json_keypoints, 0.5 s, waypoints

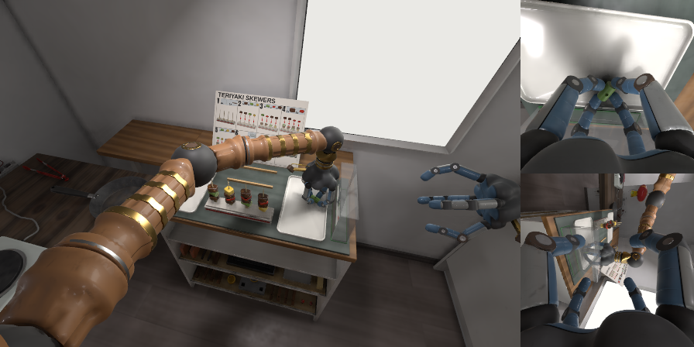R 562 -392 260, 12 94 -33, 73 14 67, 112, tips 0 -66 179, 66 0 179, 0 66 178, -66 0 178. L 733 -134 33, 0 0 -100, 73 69 0, 32, tips 0 24 179, 19 0 178, 1 -27 179, -19 0 177. Base. Head 7 45. Camera 118 6 759, 70 9 -71, 12 -99 0
{"right": {"points": [547.3, -504.6, 299.1, 513.4, -401.4, 215.9, 609.7, -382.9, 304.0], "thumb": [0.0, -65.5, 178.6], "index": [65.8, 0.0, 178.7], "middle": [0.0, 65.8, 178.4], "ring": [-65.8, 0.0, 178.4]}, "left": {"points": [733.2, -133.8, 152.6, 752.1, -116.0, 32.7, 714.6, -151.4, 32.6], "thumb": [0.0, 24.0, 179.3], "index": [19.2, -0.2, 177.6], "middle": [0.6, -27.1, 179.3], "ring": [-18.6, 0.1, 177.2]}, "base": [0.0, 0.0, 0.000], "head": [0.121, 0.779]}

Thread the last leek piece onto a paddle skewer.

{"right": {"points": [547.1, -504.6, 299.3, 513.1, -401.4, 215.9, 609.7, -382.9, 304.3], "thumb": [0.0, -65.2, 178.6], "index": [66.1, 0.0, 178.4], "middle": [0.0, 66.1, 178.4], "ring": [-66.1, 0.0, 178.4]}, "left": {"points": [733.3, -133.5, 177.8, 746.6, -120.6, 57.8, 720.2, -145.8, 57.8], "thumb": [0.0, 13.6, 174.2], "index": [11.3, -0.2, 172.5], "middle": [0.3, -12.3, 172.5], "ring": [-12.5, 0.0, 174.0]}}
